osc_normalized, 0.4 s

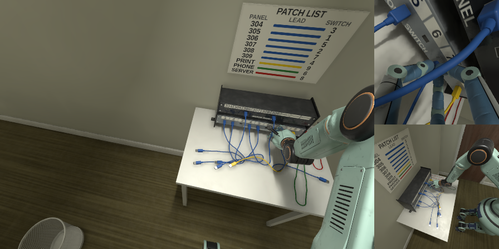R 613 -119 84, 82 -3 -57, 25 -88 41, 6, tips 0 -13 146, 4 3 143, -11 10 147. Base. Camera 46 226 758, 61 13 -78, 21 -98 0

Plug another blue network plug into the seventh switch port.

[0.014, 0.002, 0.001, 0.000, 0.000, 0.000, 1.00, 0.000, 0.014, -0.005, -0.017, -0.014, -0.009, 0.021, -0.015, -0.015, 0.000, 0.000, 0.000]
